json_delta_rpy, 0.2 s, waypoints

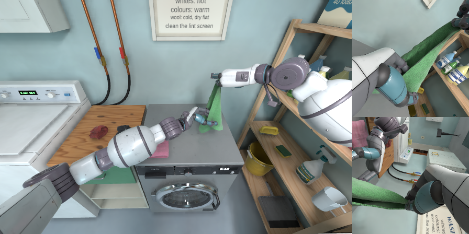R 737 -201 1247, 90 12 -43, -9 99 8, 0, tips 20 48 154, 30 66 156, 6 68 153. L 700 -193 1049, 0 -96 -29, -100 0 0, 39, tips 21 -27 153, 30 -87 155, 5 -86 155. Base. Head 0 40. Camera 160 0 1517, 76 0 -64, 0 -100 0

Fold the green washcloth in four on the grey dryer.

{"right": {"position": {"x": 0.0, "y": 0.0, "z": 0.3}, "thumb": {"thumb_x": 2.5, "thumb_y": 16.6, "thumb_z": -5.2}, "index": {"index_x": -0.7, "index_y": -14.6, "index_z": -5.1}, "middle": {"middle_x": 0.0, "middle_y": -0.3, "middle_z": -0.2}}, "left": {"position": {"x": 1.1, "y": 2.1, "z": -5.3}, "rotation": {"roll": 1.0, "pitch": 0.0, "yaw": -3.0}, "grip": 0.27, "thumb": {"thumb_x": 0.0, "thumb_y": -2.0, "thumb_z": 0.0}, "index": {"index_x": 0.0, "index_y": 5.0, "index_z": 0.0}, "middle": {"middle_x": 0.0, "middle_y": 4.0, "middle_z": 0.0}}}
